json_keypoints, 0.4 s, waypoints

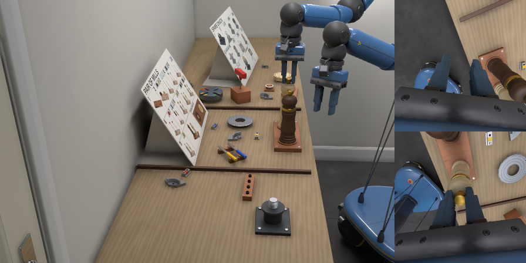R 645 44 1018, 0 0 -100, 89 -45 0, 21. L 636 284 1006, 12 9 -99, 60 -80 0, 36. Base. Camera 1323 1490 1614, -21 -87 -45, -97 25 -4
{"right": {"points": [645.0, 43.8, 1137.9, 626.8, 53.3, 1017.9, 663.1, 34.9, 1017.9]}, "left": {"points": [621.0, 273.4, 1124.6, 652.6, 261.4, 1006.1, 619.4, 306.3, 1005.9]}, "base": [0.0, 0.0, 0.000]}

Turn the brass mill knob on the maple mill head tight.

{"right": {"points": [645.2, 44.3, 1137.6, 620.0, 57.1, 1017.7, 669.8, 32.0, 1017.5]}, "left": {"points": [621.6, 274.0, 1124.8, 652.5, 261.3, 1006.2, 619.6, 306.4, 1005.9]}, "base": [-0.5, 0.0, 0.000]}
